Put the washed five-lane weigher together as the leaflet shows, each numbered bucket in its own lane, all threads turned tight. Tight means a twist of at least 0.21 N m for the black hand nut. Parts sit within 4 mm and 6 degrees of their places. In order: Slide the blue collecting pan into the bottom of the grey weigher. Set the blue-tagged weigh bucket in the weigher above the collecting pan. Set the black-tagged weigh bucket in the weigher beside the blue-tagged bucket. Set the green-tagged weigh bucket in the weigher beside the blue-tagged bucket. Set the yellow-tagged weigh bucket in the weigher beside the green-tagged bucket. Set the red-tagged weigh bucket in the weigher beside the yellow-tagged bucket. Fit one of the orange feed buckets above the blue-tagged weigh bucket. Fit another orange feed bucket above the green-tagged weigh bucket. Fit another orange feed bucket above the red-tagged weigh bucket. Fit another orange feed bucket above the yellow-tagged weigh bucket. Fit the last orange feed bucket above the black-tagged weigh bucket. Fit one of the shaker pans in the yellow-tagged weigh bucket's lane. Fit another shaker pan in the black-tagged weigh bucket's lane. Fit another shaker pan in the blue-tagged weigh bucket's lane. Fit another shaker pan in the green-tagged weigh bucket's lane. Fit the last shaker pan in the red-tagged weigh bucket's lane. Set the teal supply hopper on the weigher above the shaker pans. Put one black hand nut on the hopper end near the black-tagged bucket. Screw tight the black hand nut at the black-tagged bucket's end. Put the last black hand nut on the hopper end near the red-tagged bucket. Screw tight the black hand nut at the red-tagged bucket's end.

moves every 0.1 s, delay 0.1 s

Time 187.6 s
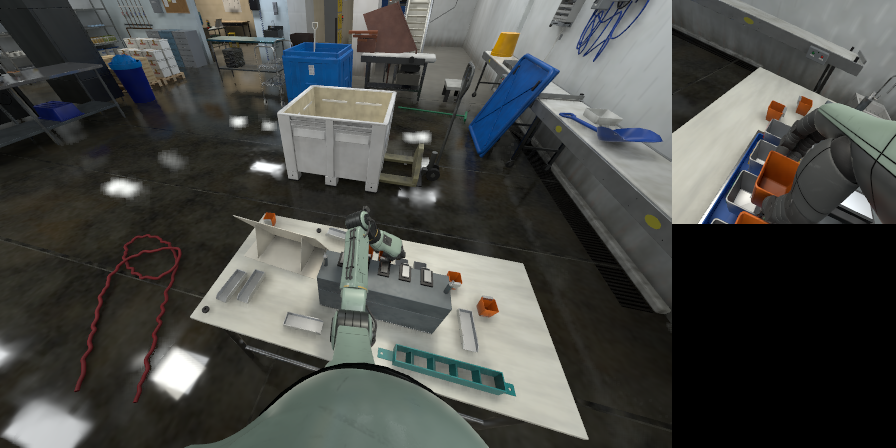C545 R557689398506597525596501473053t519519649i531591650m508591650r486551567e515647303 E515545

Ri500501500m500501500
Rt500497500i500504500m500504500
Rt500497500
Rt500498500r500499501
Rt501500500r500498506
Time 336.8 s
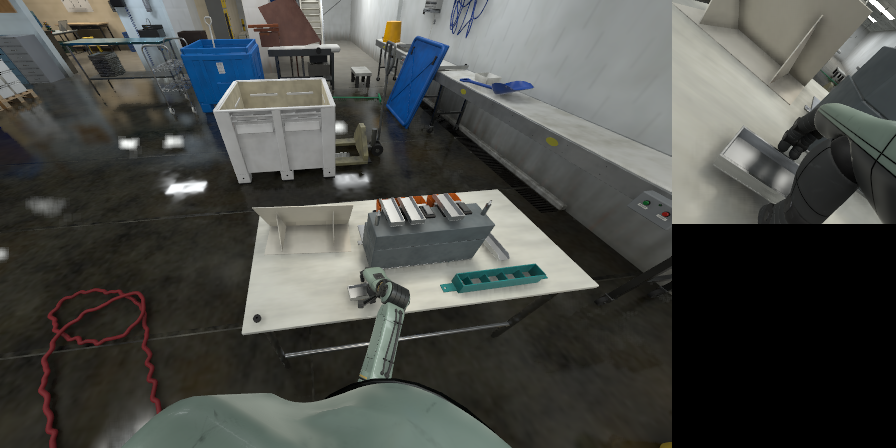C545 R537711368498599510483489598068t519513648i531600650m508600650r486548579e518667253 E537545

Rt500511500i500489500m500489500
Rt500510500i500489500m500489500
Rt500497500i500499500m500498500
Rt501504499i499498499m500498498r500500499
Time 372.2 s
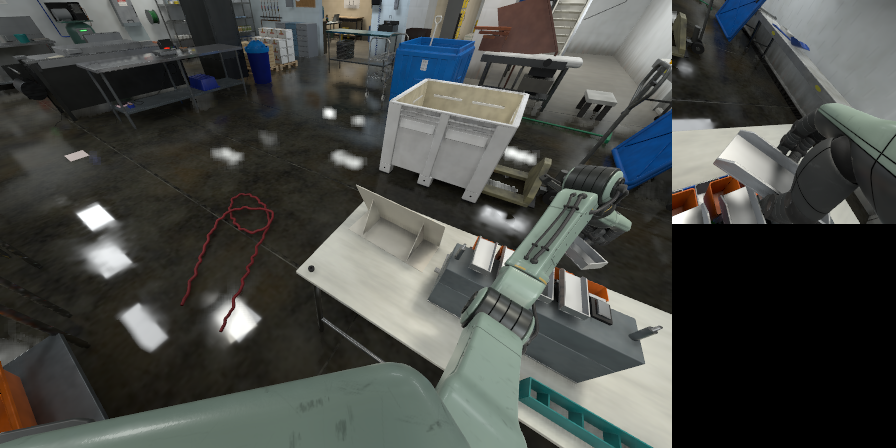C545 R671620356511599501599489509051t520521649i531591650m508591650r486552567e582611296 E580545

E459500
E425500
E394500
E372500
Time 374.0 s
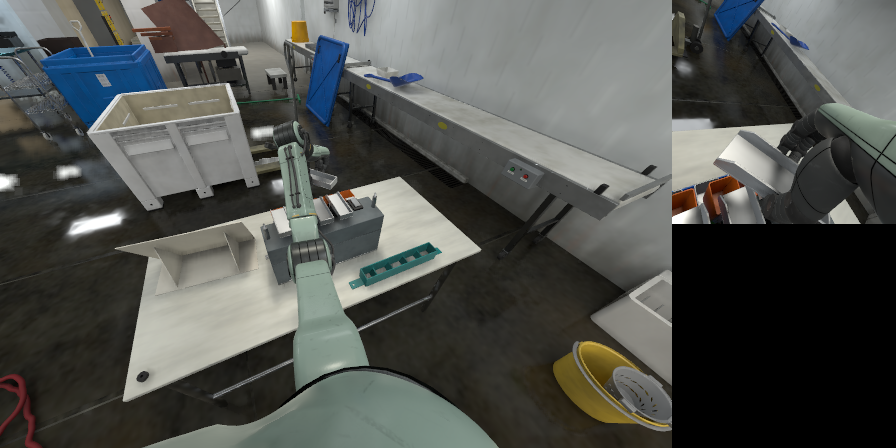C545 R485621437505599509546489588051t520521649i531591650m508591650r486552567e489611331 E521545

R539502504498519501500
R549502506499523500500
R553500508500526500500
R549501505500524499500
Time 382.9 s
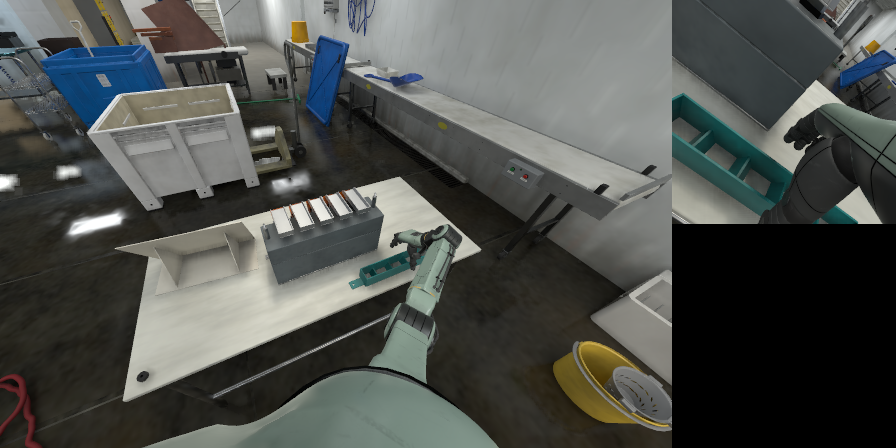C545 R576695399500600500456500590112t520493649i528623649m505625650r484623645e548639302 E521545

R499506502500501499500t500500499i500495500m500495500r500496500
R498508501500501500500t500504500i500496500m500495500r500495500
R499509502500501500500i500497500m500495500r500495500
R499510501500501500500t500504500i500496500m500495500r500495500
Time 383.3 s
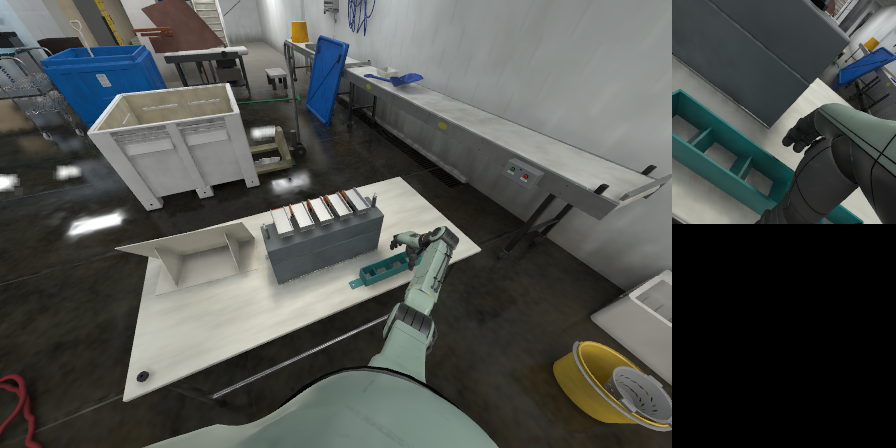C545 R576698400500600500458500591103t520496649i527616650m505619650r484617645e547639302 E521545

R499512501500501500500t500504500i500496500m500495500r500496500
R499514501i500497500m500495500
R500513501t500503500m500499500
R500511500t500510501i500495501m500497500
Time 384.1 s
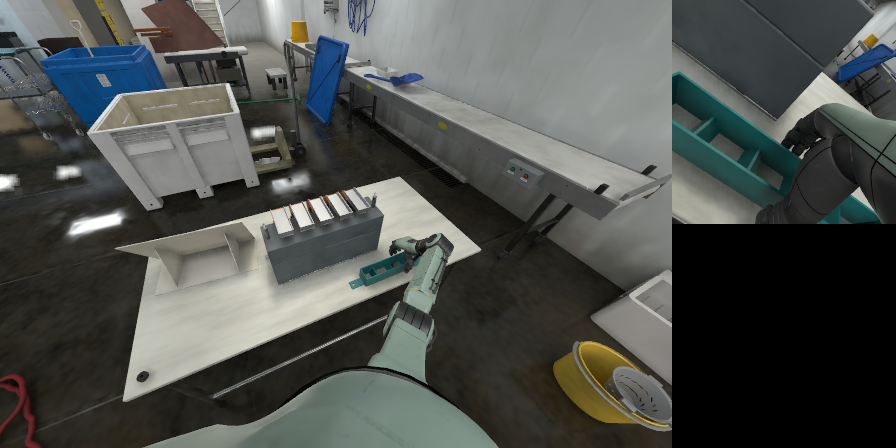C545 R575707401500600500459500591086t520505649i527609651m506611650r484612645e548638303 E521545

Rt500501500i500498500m500495500r500495500
Rt500506500i500494500m500492500r500491500
Rt500510500i500491500m500490500r500490500
Rt500511500i500490500m500489500r500489500
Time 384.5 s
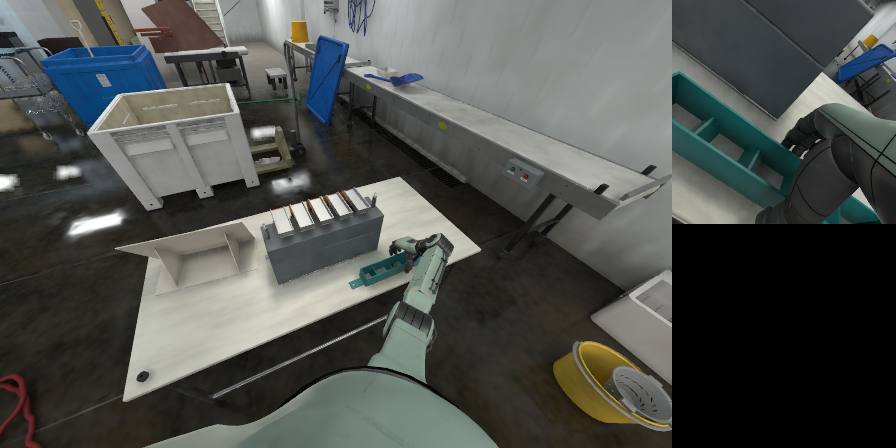C545 R575707400500600500459500591083t520505649i527607650m505606650r484607645e548639303 E521545

Rt500510500i500489500m500489500r500489500
Rt500510500i500489500m500489500r500489500
Rt500509500i500489500m500493500r500489500
Rt500498500i500493500m500499500r499500500
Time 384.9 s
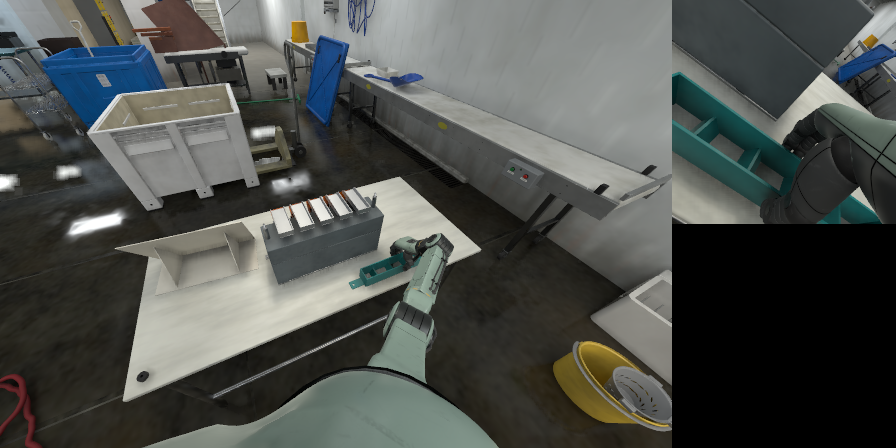C545 R575707400500600500459500591058t520517649i527594650m505594650r484593645e548639303 E521545

Rt500508499i500497499m500499499r500499500
R500501500t501520497i500493499m500496499r500498500
Rt501529495i500489498m500493498r500496499
Rt501527495
Rt501528494i499484497m500490498r500496499
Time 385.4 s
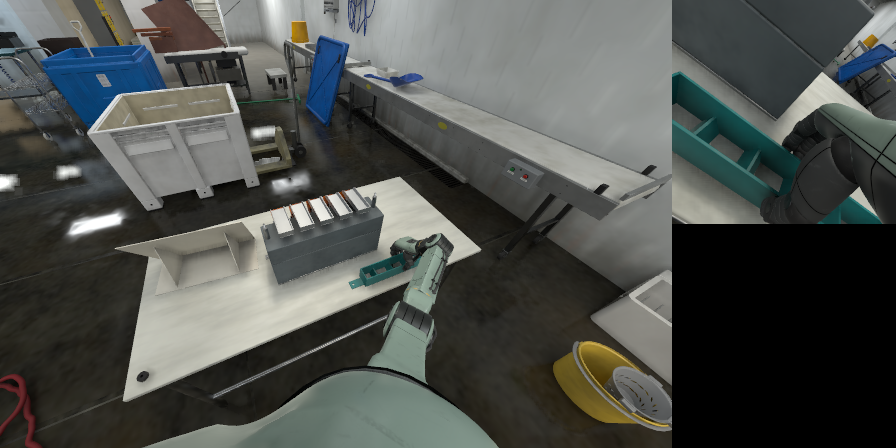C545 R575707401500600500459500591055t520518649i527592650m505592650r484591645e548638303 E521545

hold
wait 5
R500493500
R499483500
R496468500500500500500
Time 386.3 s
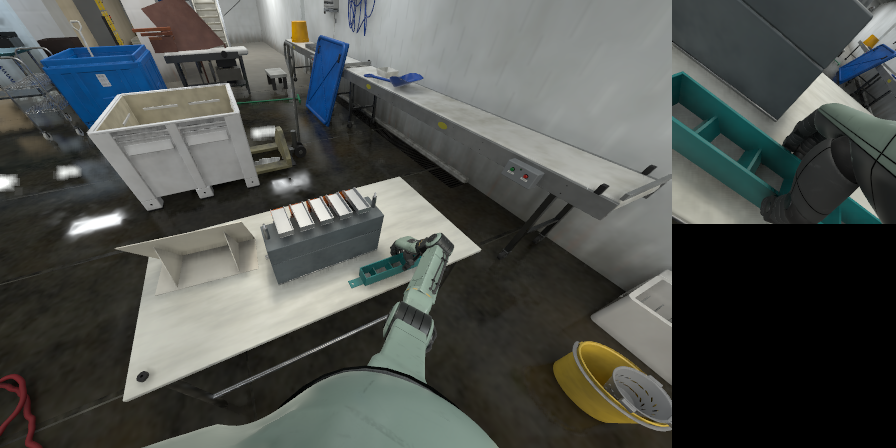C545 R575705400500600500459500591054t521518649i527592650m505591650r484591645e547639302 E521545

R491456498
R483451495
R475451493499500501500
R469451493t499528495
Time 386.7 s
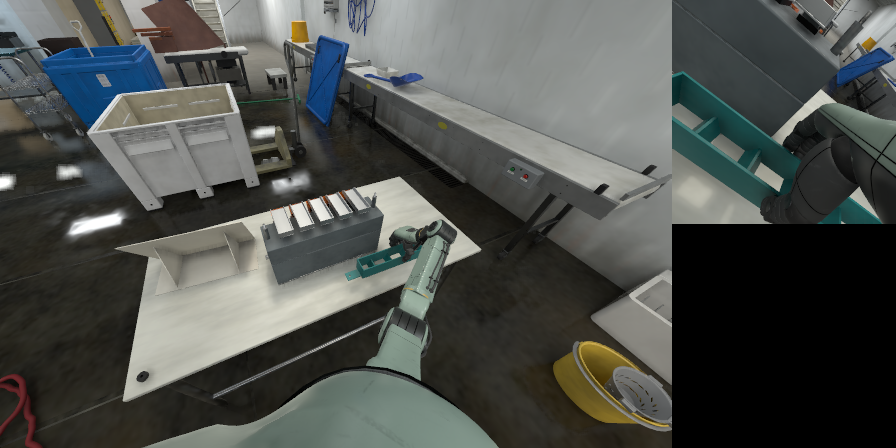C545 R570687399500600500459500591054t521518649i527592650m505591650r484591645e544642300 E521545

R466451495499499502500
R464451497
R463451499
R463451501
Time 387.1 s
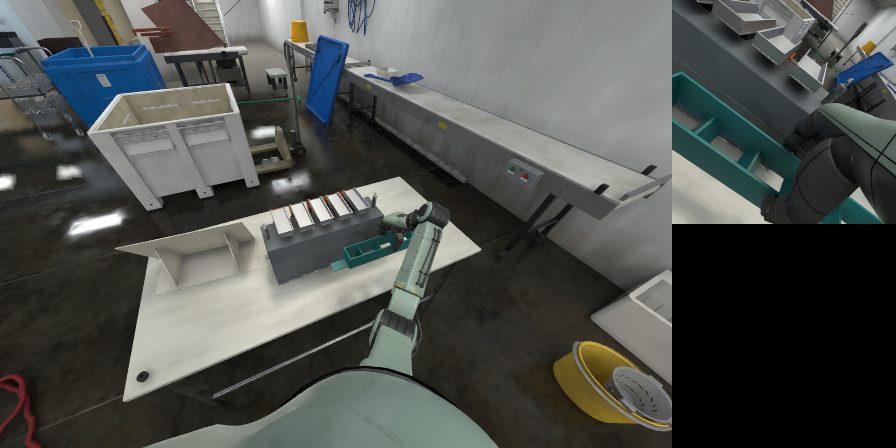C545 R553663397499600500458500591054t520518649i527591650m505591650r483591645e538644301 E521545

R464451504499500501500
R464452508
R464453512
R462454515500499501500
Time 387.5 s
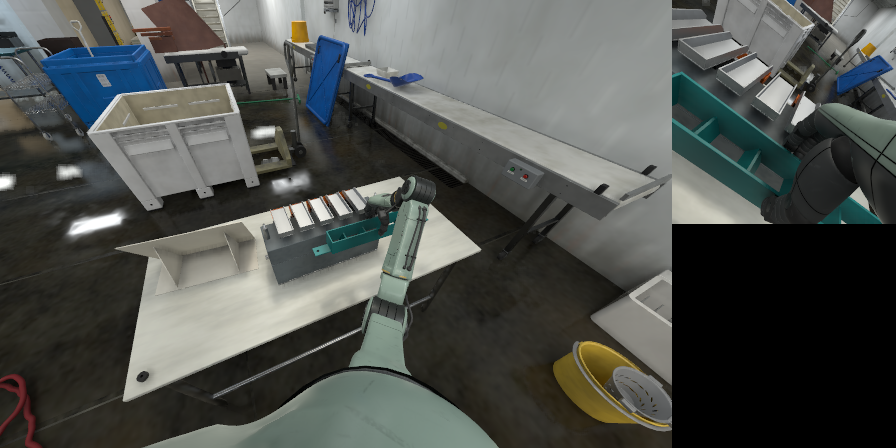C545 R537643400498600499459500591054t520518649i527591650m505591650r483591645e533638310 E521545

R461456516
R458460518
R455465519
R451472520
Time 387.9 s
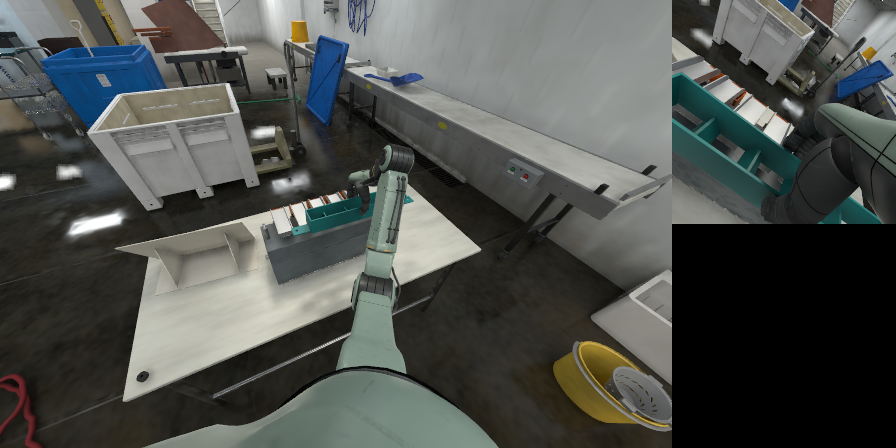C545 R518626408498600499458500591054t520518649i527591650m505591650r483591645e525627322 E521545

R449480520501500499500
R451491516
R456500512501499499500
R470507507
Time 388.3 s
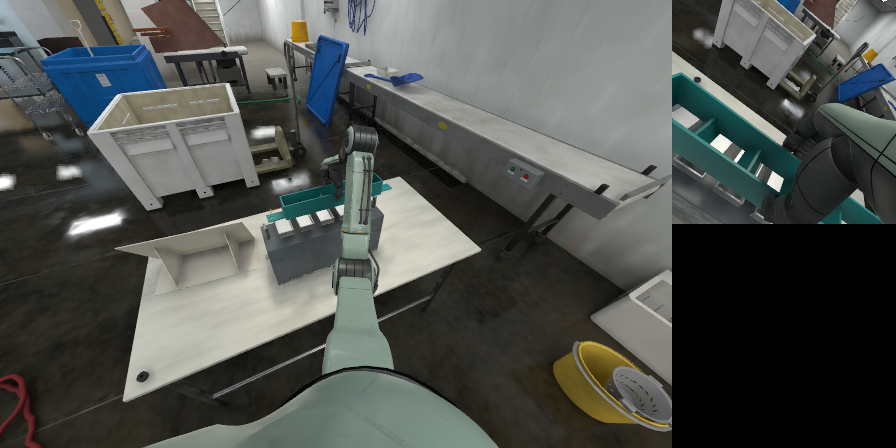C545 R499621414499600499458501591054t520518649i527591650m505591650r483591645e516622326 E521545

R483509503
R493507501
hold
hold
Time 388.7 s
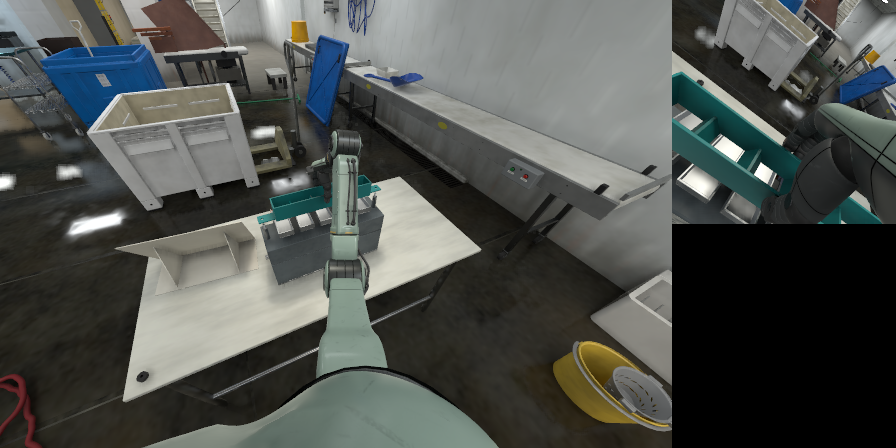C545 R492625416499600499457500590054t520518649i527591650m505591650r483591645e510623326 E521545

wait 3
R501499499
hold
R500498499
hold
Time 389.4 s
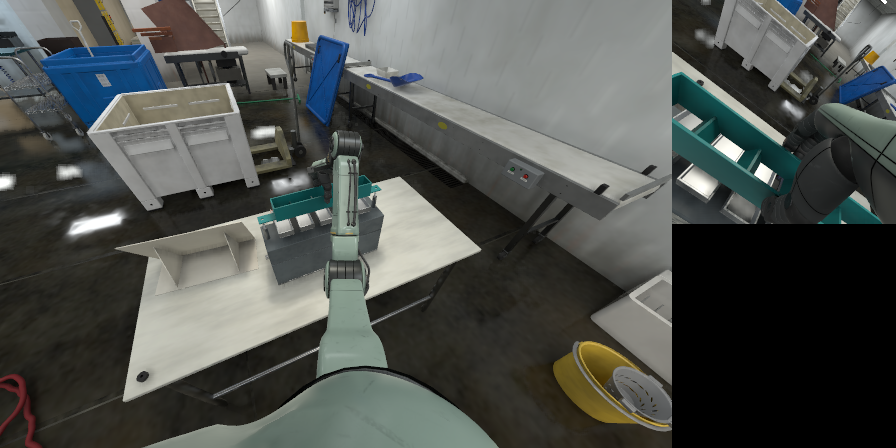C545 R492625416499600500457500590054t520518649i527591650m505591650r483591645e510624326 E521545

hold
hold
R500501499500501499500
R500503499
R500504499499500500500t498528494i501484497m501490498
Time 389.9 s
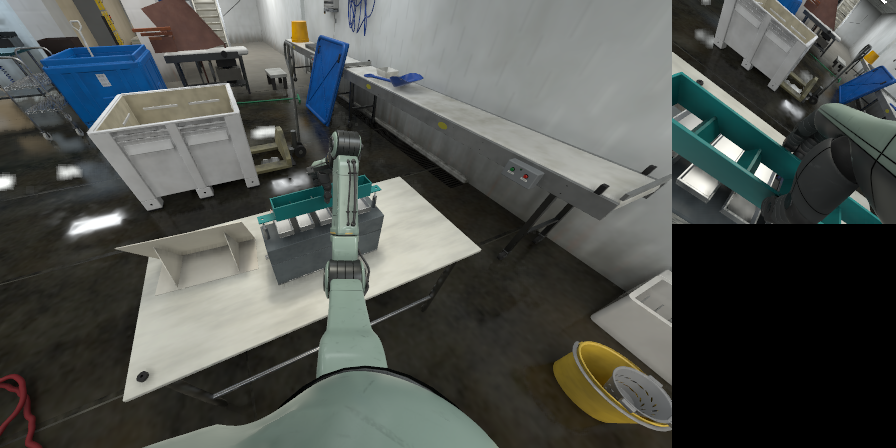C545 R492625416500600500458500591054t520518649i527591650m505591650r483591645e510624325 E521545

R500504500
R500504500
R500504499
R500504499
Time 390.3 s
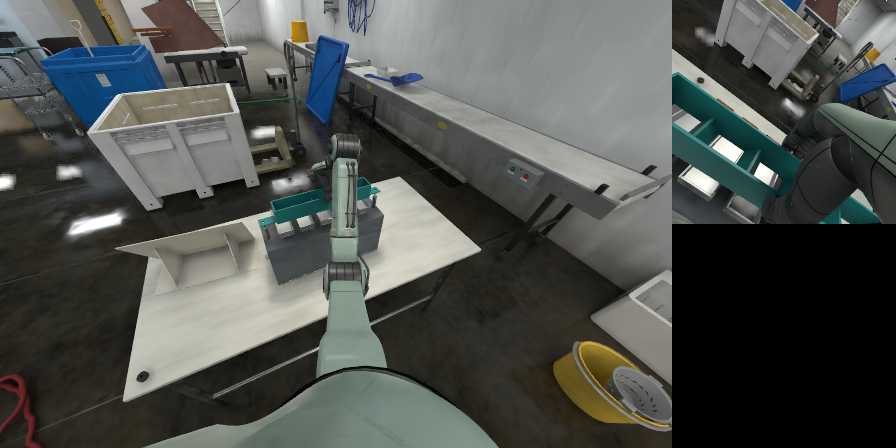C545 R492627416500600499458501591054t519518649i528591650m505591650r484592645e510625325 E521545

R500504499
R500505499
R501505500t501528495i499485498
R501506500
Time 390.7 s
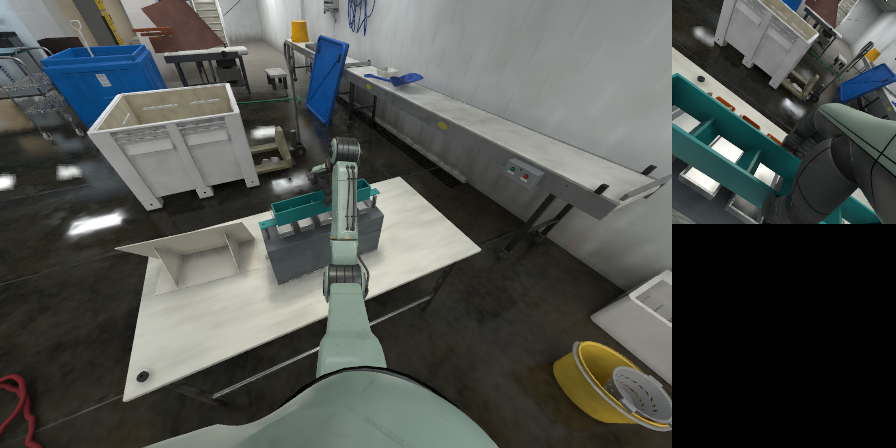C545 R492629416500600499458501591054t519518649i528591650m505591650r484592645e510626324 E521545

R500508500
R500499500
hold
R500500501
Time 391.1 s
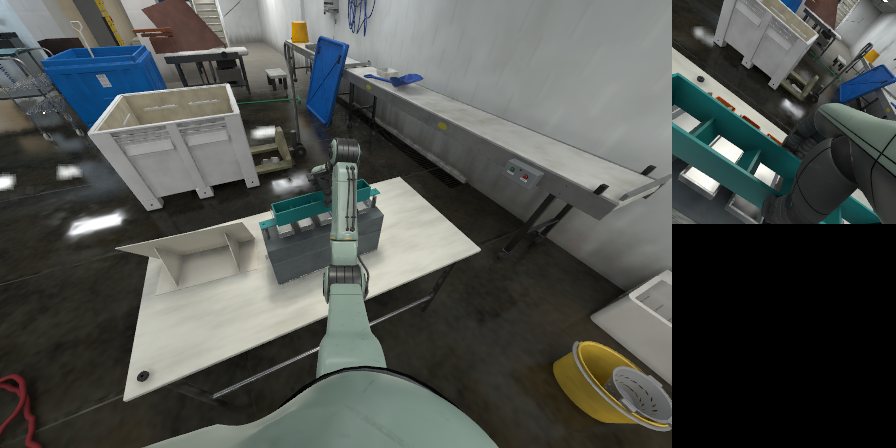C545 R492629416500600499458501591054t519518649i527591650m505591650r484592645e510626325 E521545

hold
hold
hold
R500495500
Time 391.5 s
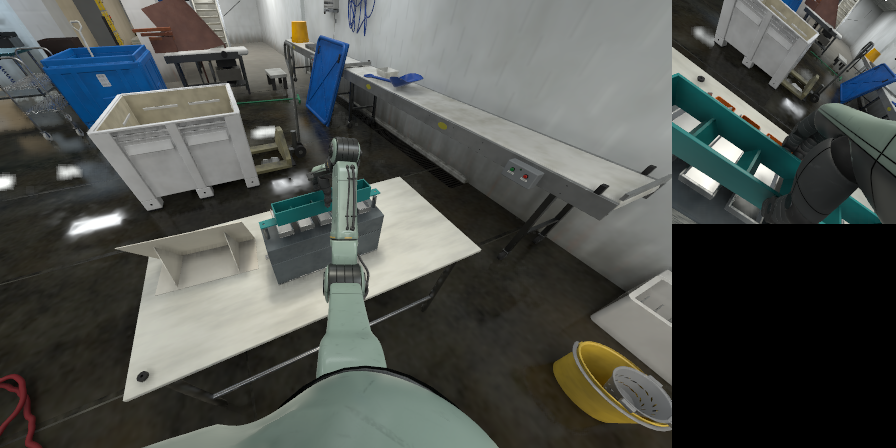C545 R492629416500600499458501591054t519518649i527591650m505591650r484591645e510626324 E521545

R500490499
R500487499
R500487499
R500491500
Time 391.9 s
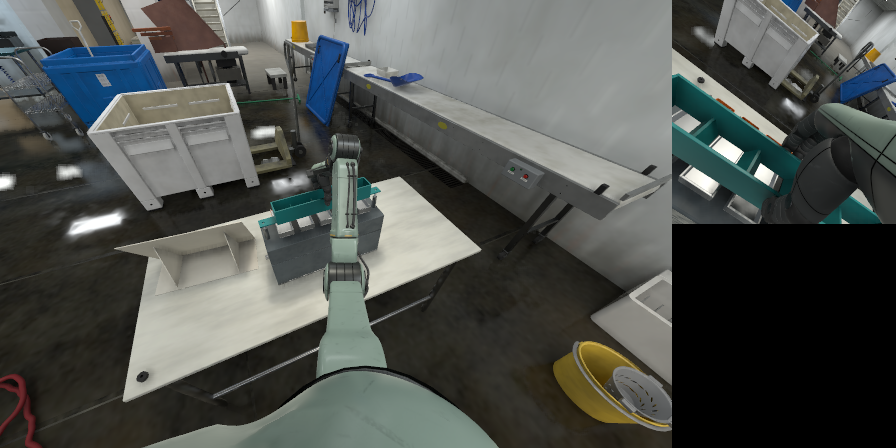C545 R492627415500600499458501591054t519518649i527591650m505591650r484591645e510624325 E521545

Rt502529494i500485497
hold
hold
hold
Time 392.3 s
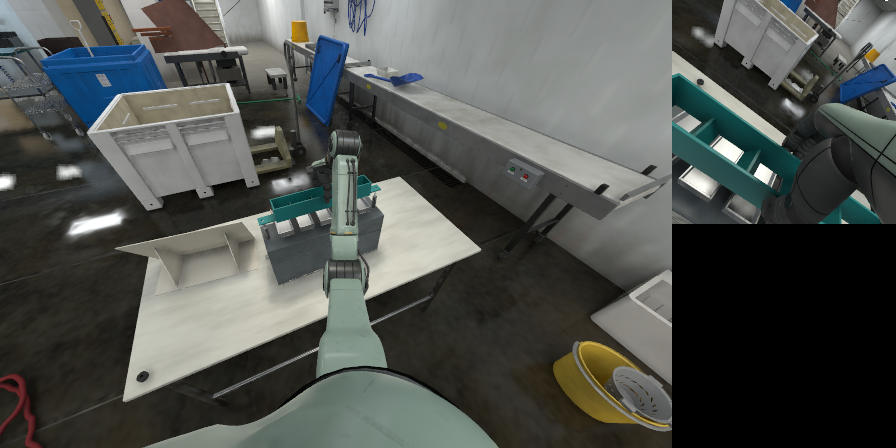C545 R492625416500600499458501591054t520518649i527591650m505591650r484591645e510623326 E521545

R501501499500501500500
R501503500
R500505500500501501500
R500504500
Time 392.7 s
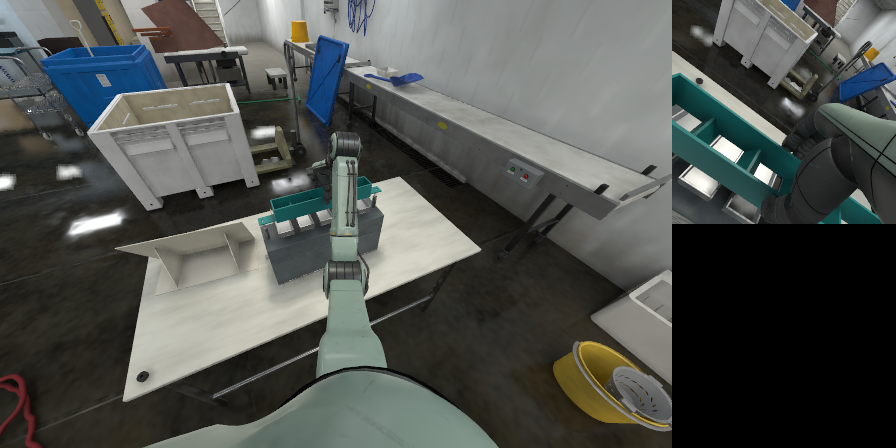C545 R492626416500600499459501591054t520518649i527591650m505591650r484591645e510624326 E521545

R500504500
R500504500501501500500
R500504499
R500504499
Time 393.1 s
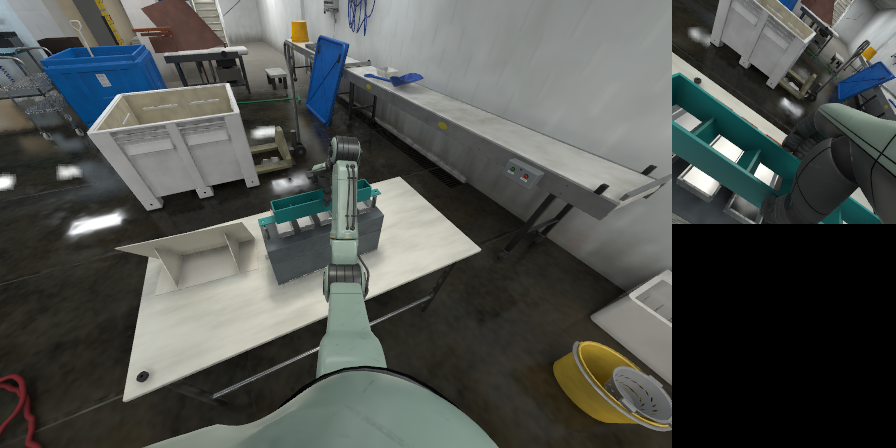C545 R492629416499600499460500592054t520518649i527591650m505591650r484591645e510626324 E521545

R500504500
R500505500
R500499500
hold
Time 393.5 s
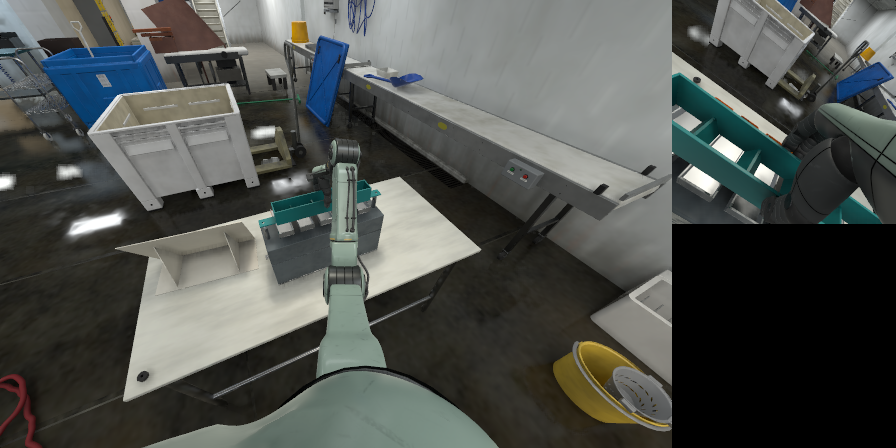C545 R492630416499600500460500592054t520518649i527591650m505591650r484591645e510627324 E521545

R500499501
hold
hold
hold
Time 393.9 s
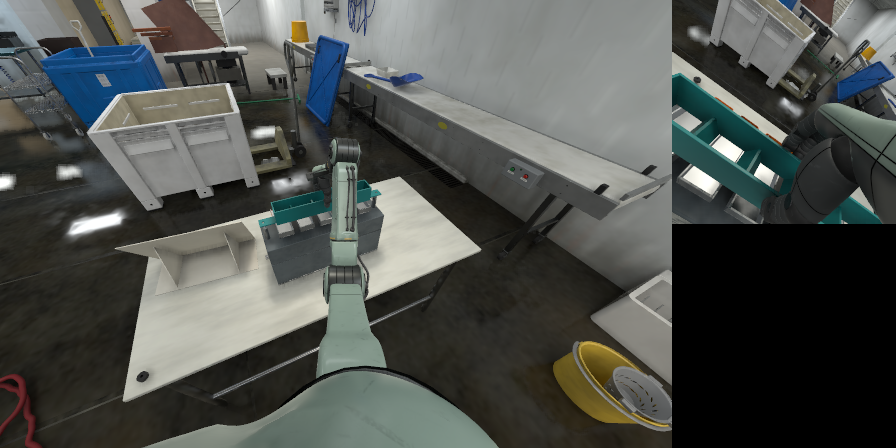C545 R492629416499600499460500592054t520518649i527591650m505591650r484591645e510626324 E521545

R500494500
R500489500
R500487499
R500488499
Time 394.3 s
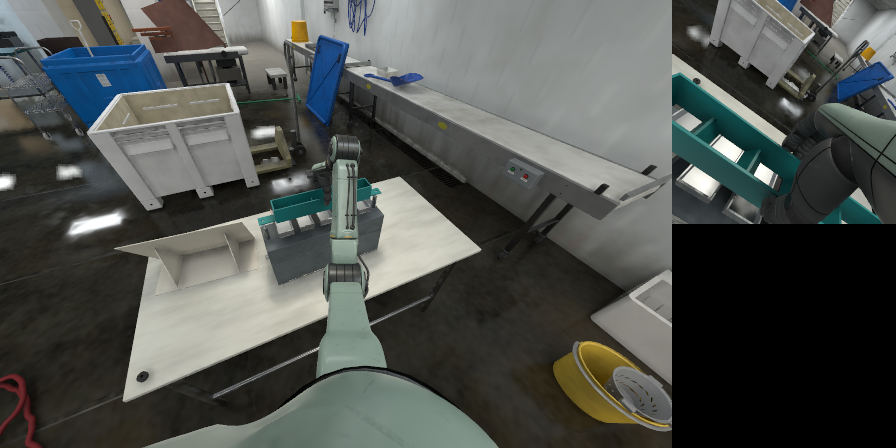C545 R492627416499600499460500592054t520518649i527591650m505591650r484591645e510625325 E521545

R500492500
R500496500
hold
hold
R501500499
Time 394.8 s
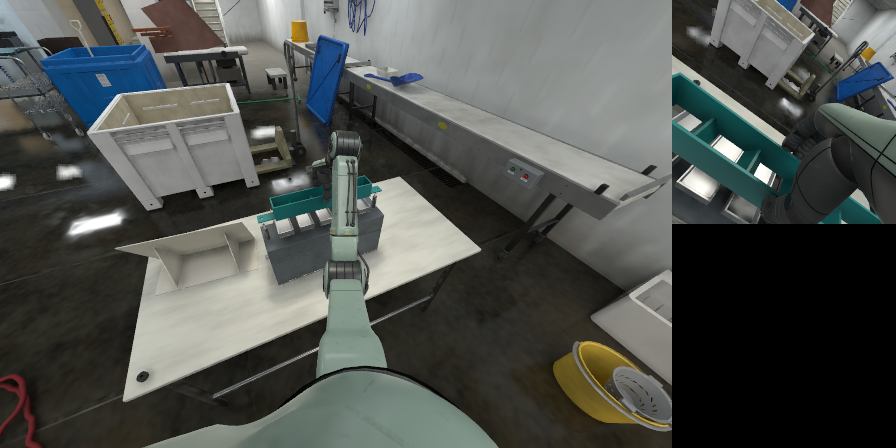C545 R492625416499600499460500592054t520518649i527591650m505591650r484591645e510624326 E521545

R501502499500499500500
R500504500
R500504500500499500500
R500504499
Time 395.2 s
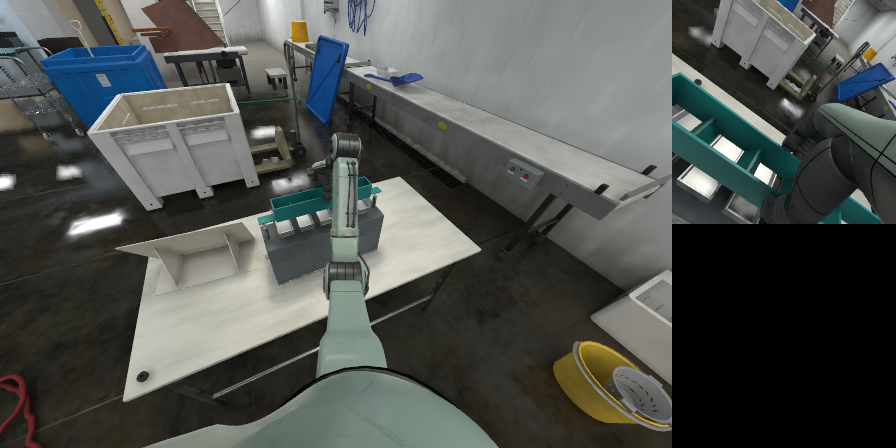C545 R492626416499600499459500591054t520518649i527591650m505591650r484591645e510624325 E521545

R500504499
R500504499
R500505500
R500505500
